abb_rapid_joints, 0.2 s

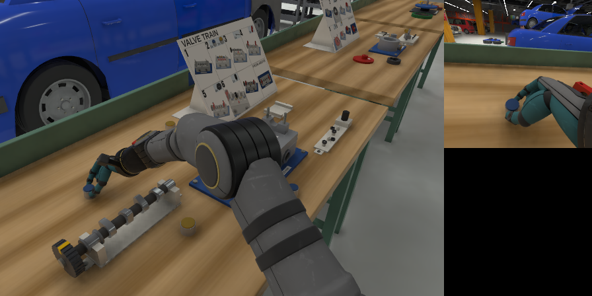R joints 20 53 5 71 68 28 -39, 687 -61 871, 22 60 -77, 94 -35 0, 12, tips 13 21 104, 14 56 105, 5 36 60. Torso joints 505. Base. Camera 81 190 1388, 53 -64 -56, -76 -65 3
MoveAbsJ [19.6,53.1,4.5,71.5,68.1,27.6,-39.0], vmax, fine, tool0;
g_MoveTo 12.2;
Set_thumb [12.8,21.1,104.2];
Set_index [13.9,55.5,105.0];
Set_middle [4.9,36.4,59.9];
Set_torso [504.6];
Set_base [0.0,0.0,0.0];

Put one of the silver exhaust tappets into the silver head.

MoveAbsJ [19.2,52.2,3.9,71.5,67.4,28.1,-37.6], vmax, fine, tool0;
g_MoveTo 0.0;
Set_thumb [14.8,42.1,97.2];
Set_index [15.9,35.5,98.0];
Set_middle [4.9,36.4,56.9];
